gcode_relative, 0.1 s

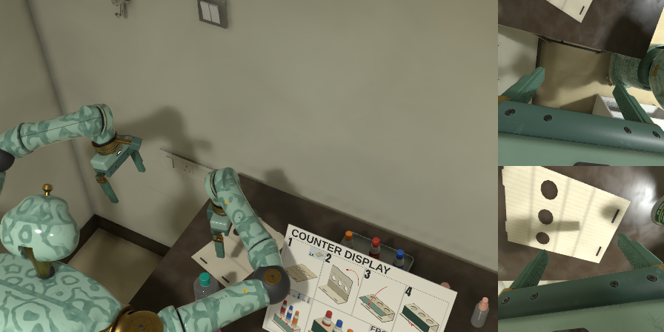R 578 -242 91, -2 0 -100, -99 -12 2, 110. L 537 12 254, -3 -26 -96, -99 12 0, 110. Base. Camera -484 -812 1650, 62 29 -73, 38 -93 -4

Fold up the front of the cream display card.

T1 G91 G1 X3.5 Y-2.4 Z-2.7 A0.0 B0.2 C-7.4 S110.0
